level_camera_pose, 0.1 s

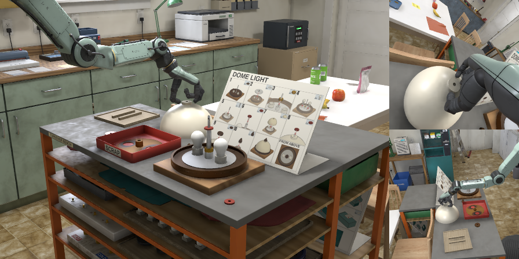R -35 492 1824, -1 100 0, 98 1 22, 32, tips 21 20 132, 21 92 134, 8 52 90, -13 48 79. Base. Camera 606, 0 31 95, 100 1 0
R491623706499600500598501522032t500500500i500500500m500500500r500500500 B500500500

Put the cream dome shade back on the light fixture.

R491624706500600500598500522025t500505499i500496499m500500499r500500499
